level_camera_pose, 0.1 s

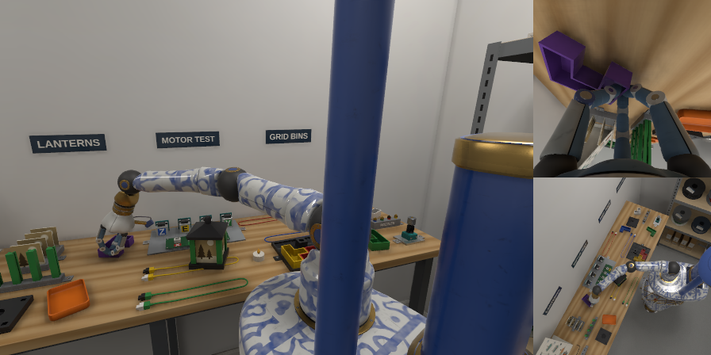R -506 447 773, -39 92 1, -2 0 -100, 0, tips 0 -9 146, 5 4 146, -5 4 146. Base. Camera 478, 0 25 97, 100 0 0
R373612443461592501498500400000t500500500i500500500m500500500 B500500500

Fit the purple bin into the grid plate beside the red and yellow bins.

R373610443461592501498500400020t500521487i476485479m525484480
